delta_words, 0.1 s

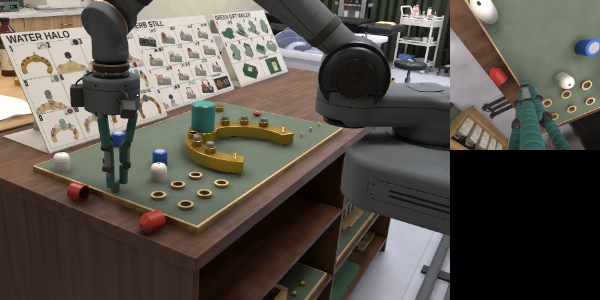R -196 382 847, 0 100 -1, 31 1 95, 16. Base. Camera 426, 1 35 94, 100 -4 0

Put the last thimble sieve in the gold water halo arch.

R up 10 close 5
